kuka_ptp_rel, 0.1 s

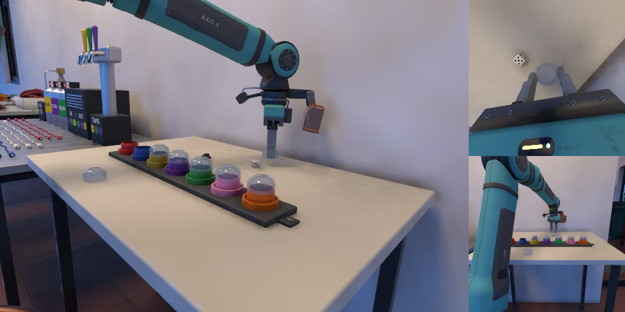R joints 33 14 94 0 72 32, 669 -393 34, 0 0 -100, 91 42 0, 42. Camera 0 -680 191, 84 50 -23, 52 -86 4

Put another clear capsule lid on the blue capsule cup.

PTP_REL {A1 -0.50, A2 -1.88, A3 1.16, A4 0.00, A5 0.72, A6 0.50}
GRIP(40.4)
